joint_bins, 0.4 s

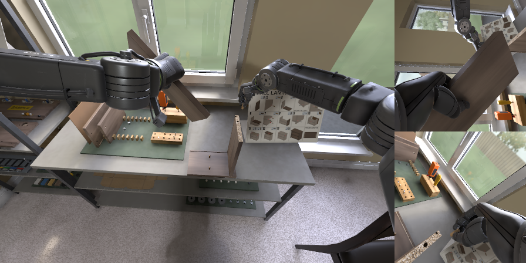R joints 93 29 -103 66 84 -45 22, 694 -149 1087, 0 0 -100, 94 34 0, 2, tips 12 31 104, 20 46 106, 6 45 105, -8 34 54, -18 33 48. L joints 122 45 -109 131 39 -68 45, 531 107 1272, 67 34 -67, -64 72 -28, 9, tips 16 -28 103, 18 -50 106, 4 -49 106, -10 -53 101, -25 -52 93. Torso joints 839. Base. Head 4 47. Camera 135 1 1509, 68 5 -73, 7 -100 0

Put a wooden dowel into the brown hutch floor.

128 127 128 127 128 128 128 2 128 128 128 128 128 128 128 128 128 128 128 128 128 128 128 128 129 128 128 128 129 128 0 128 128 128 128 128 128 128 128 128 128 128 128 128 128 128 128 124 111 128 128 128
